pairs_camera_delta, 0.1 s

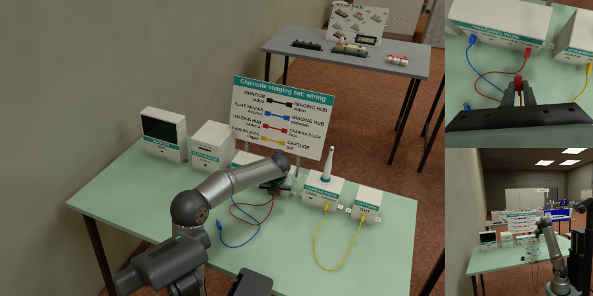R 188 161 1363, 4 47 88, 99 7 -9, 16. Base. Camera 1071, 0 -81 -59

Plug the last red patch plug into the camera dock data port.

position x=+50 y=+16 z=-14 rotation rx=+0.1 ry=+6.4 rz=+4.3 grip=-7 | base forward=+0 left=+0 turn_left=+0.0
